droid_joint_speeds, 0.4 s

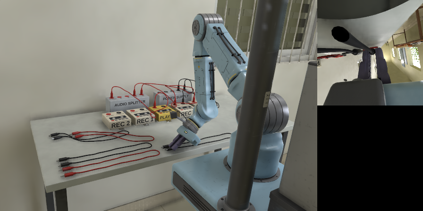R joints 9 53 -3 140 74 60 -31, 368 85 19, 0 77 -64, -100 2 2, 10. Torso joints 521. Base. Camera -408 621 519, 81 -48 -33, -50 -87 5

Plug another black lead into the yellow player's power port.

[-0.20, -0.47, -0.16, -0.11, -0.55, -0.11, 0.72, 1.00, 0.000, 0.000, 0.000, 0.000]
